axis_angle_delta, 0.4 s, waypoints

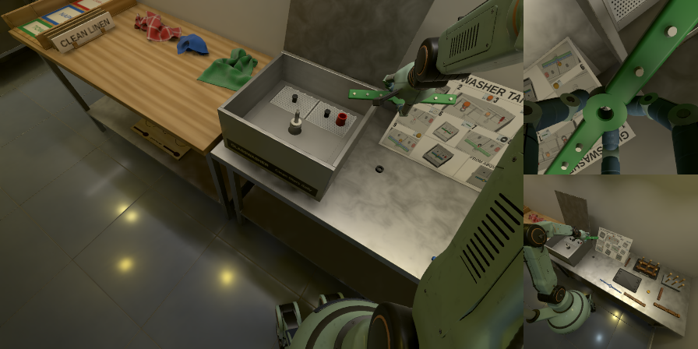R 530 -252 275, 53 -31 -79, 79 -16 60, 33, tips 0 -31 146, 18 12 144, -18 10 144. Base. Head -8 58. Camera 42 202 735, 52 -7 -85, -14 -99 0

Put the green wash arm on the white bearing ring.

position: -0.1 -0.1 0.0; rotation: 0.73 -0.62 0.29 0.2; gripper: 1.8; thumb: 0.0 3.7 -2.0; index: -1.5 -2.7 -1.6; middle: 1.2 -2.3 -1.1
base: 0.3 0.6 2.0
